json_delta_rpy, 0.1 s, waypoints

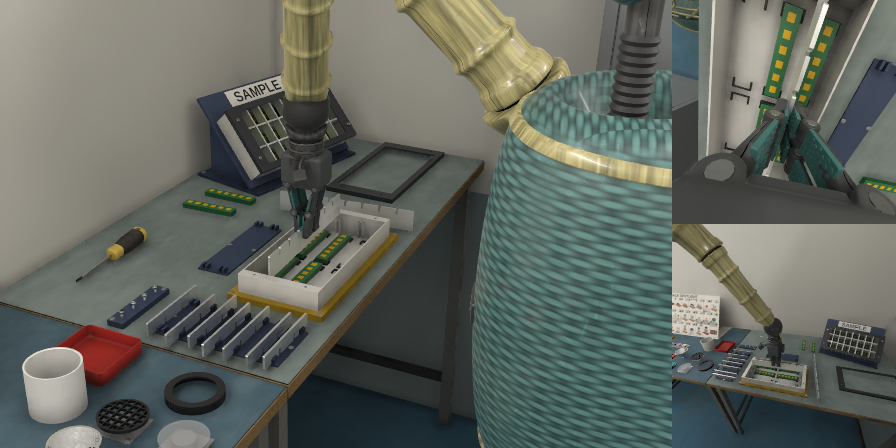R 528 -473 85, 0 -2 -100, 97 -22 0, 3. Base. Camera 185 1009 790, 17 -89 -42, -98 -20 2

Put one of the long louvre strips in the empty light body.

{"arm": {"position": {"x": -0.3, "y": -1.6, "z": -16.4}, "rotation": {"roll": -1.1, "pitch": 0.3, "yaw": 0.2}, "grip": 0.00}}
